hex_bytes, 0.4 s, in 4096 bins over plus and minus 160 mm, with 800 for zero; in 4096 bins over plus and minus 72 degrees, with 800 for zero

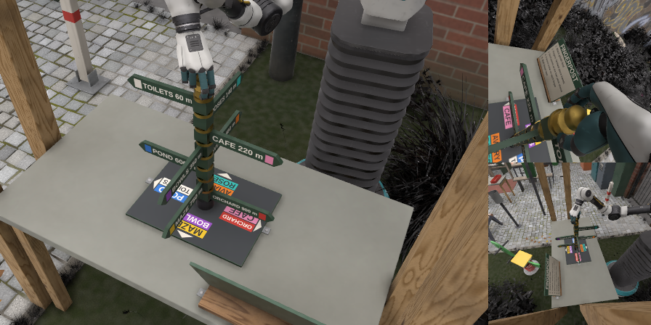R -71 725 919, -1 100 0, 34 1 -94, 37, tips 14 22 124, 24 74 125, 6 74 125, -10 40 65, -22 39 59. Base. Camera 1187, 3 73 68, 100 -4 0

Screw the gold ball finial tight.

80580A8087FC80CCEBCB581086C7E17F67B17F38017C67EF8017FA7DF8028037EE800800800
